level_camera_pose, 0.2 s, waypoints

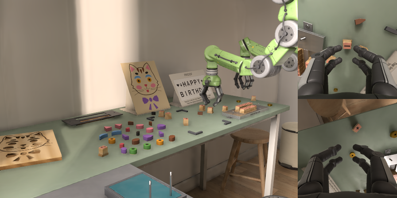R 576 321 1772, 0 100 0, 48 0 -88, 28, tips 19 -22 147, 18 22 146, -18 22 146, -18 -22 146. L 328 356 1505, 4 100 6, -86 0 52, 28, tips 19 22 146, 18 -22 147, -18 -22 146, -18 22 146. Base. Camera 1170, 0 22 98, 100 0 0
R644580693500600500548500412028t500500500i500500500m500500500r500500500 L582589626504600506414500552028t500500500i500500500m500500500r500500500 B500500500

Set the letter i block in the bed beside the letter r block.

L582589626504600506415500552029t500502500i500499500m500498500r500502500
